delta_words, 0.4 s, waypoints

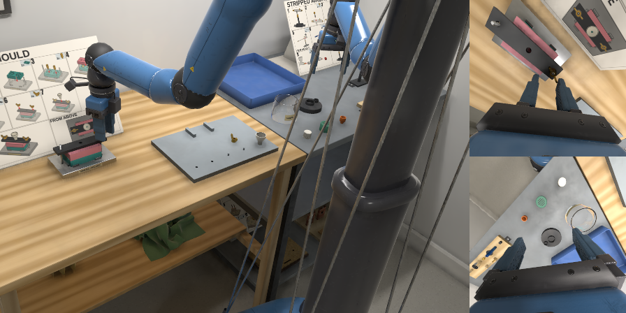R 369 646 1504, 0 100 0, -99 0 -16, 94. L -291 755 1182, 0 100 0, 33 0 95, 36. Base. Camera 844, 5 56 83, 100 -10 0

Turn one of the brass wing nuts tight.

R right 0 L left 5 down 1 near 27 tipaway 0 close 1 B500500500
